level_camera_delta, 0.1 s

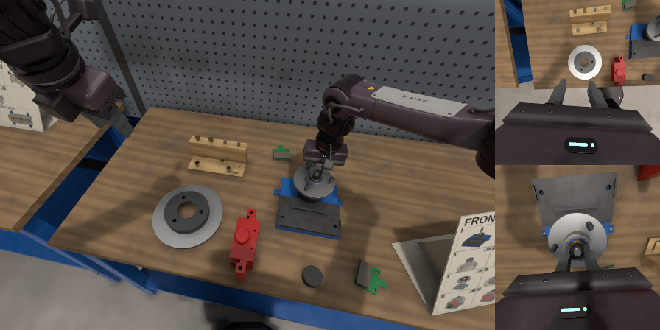R 216 574 438, 0 100 0, -99 0 17, 23. L -233 264 307, 0 96 30, 94 10 -33, 43. Base. Head 0 50. Camera 718, 0 77 63, 100 0 0

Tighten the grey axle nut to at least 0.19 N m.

R501499500500501500515 L500500500 B500500500
